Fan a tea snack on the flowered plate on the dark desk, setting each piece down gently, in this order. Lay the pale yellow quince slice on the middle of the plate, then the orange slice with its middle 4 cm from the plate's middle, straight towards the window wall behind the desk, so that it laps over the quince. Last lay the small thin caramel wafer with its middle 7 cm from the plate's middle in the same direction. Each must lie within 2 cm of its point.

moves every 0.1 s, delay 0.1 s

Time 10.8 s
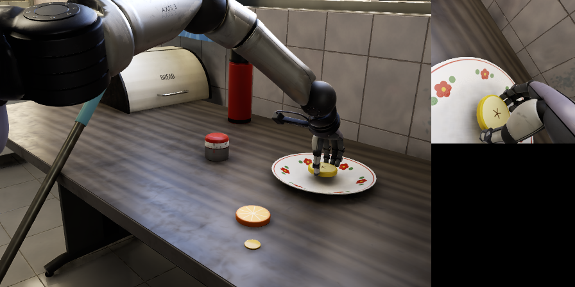C520 R560592472500600500558500581055t513506605i518574606m503574605r490569602e492505432

R499510499
R499509499
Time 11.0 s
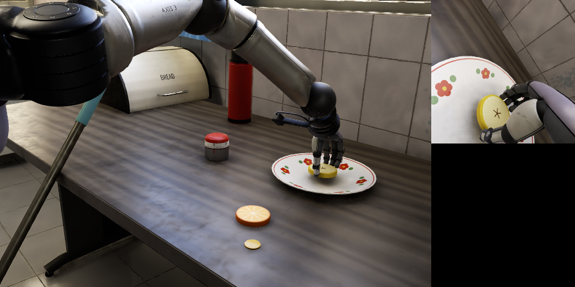C520 R560594472500600500558500582055t513507605i518574606m503574605r490569602e492506432

R499507499
R499504499
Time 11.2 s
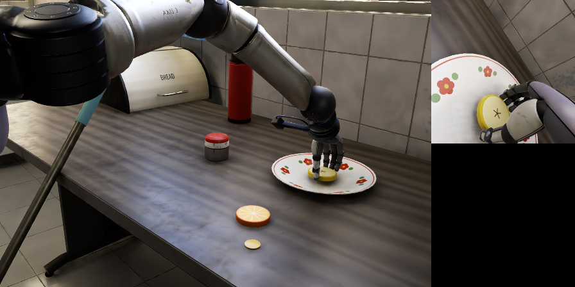C520 R560595472500600500558500581055t513507605i518574606m503574605r490569602e492507432

R499502499
hold
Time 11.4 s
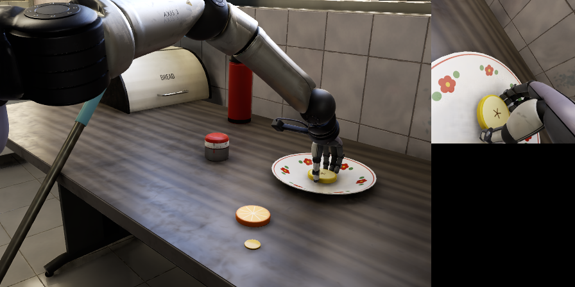C520 R560596471500600500558500582054t513507605i518574606m503574605r490569602e493508432

hold
Rt501502500
Rt500501500i500499500m500499500
Rt500499500i500501500m500501500r500501500
Rt500498500i500503500m500503500r500503500
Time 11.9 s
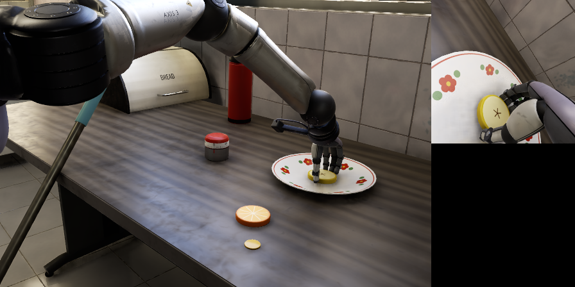C520 R560596471500600500558500582056t513506605i518575606m503574605r490570602e493508432

Rt500496500i500504500m500504500r500504500
Rt500495500i500505500m500505500r500505500
Rt500491500i500506500m500508500r500512500
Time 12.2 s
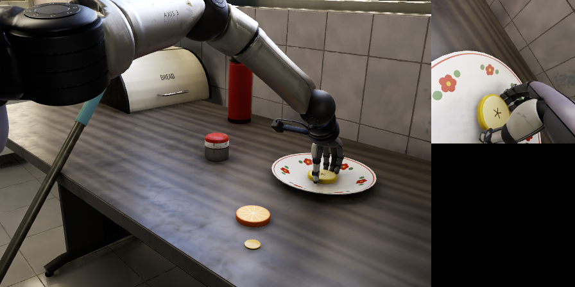C520 R560596471500600500558500582061t513504605i518578606m503577606r490572602e493508432

Ri500505500r500511500
Rt500495500
